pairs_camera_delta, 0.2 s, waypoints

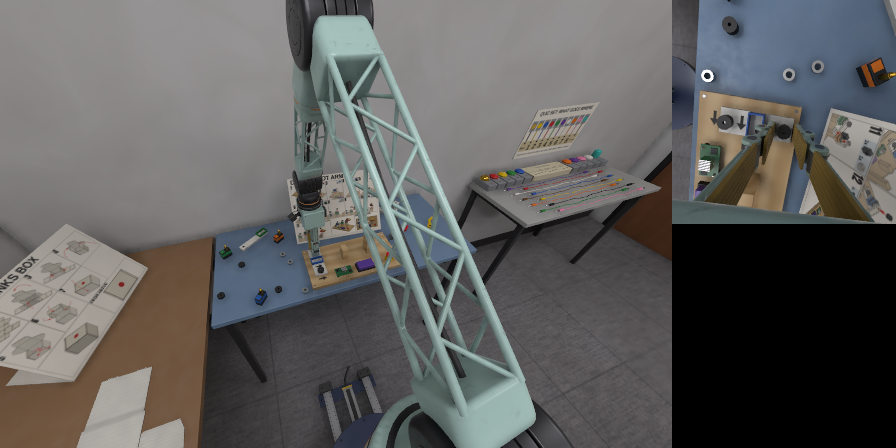R -98 103 1051, 0 75 66, -34 -62 70, 36. Base. Camera 826, 0 -75 -66

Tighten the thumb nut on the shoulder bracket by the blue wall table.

position x=+0 y=+0 z=+0 rotation rx=+0.0 ry=-15.4 rz=-13.6 | base forward=+0 left=+0 turn_left=+0.0
